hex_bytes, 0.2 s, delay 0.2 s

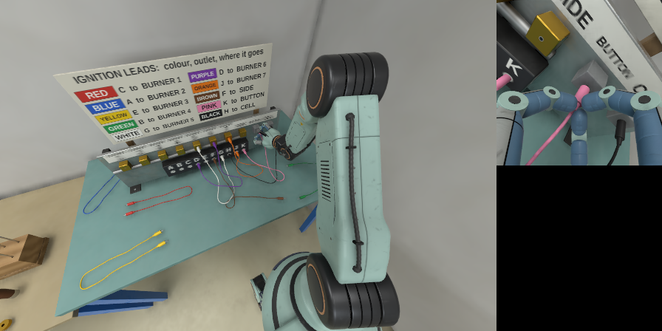R 60 559 648, -44 40 80, 79 -24 56, 8, tips 0 -11 133, 10 6 133, -11 6 133. Base. Camera 1547, 0 78 62, 100 0 0

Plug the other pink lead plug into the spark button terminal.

81580A823800800800FF88007CD7FA7CF7E18027CB8227FC800800800
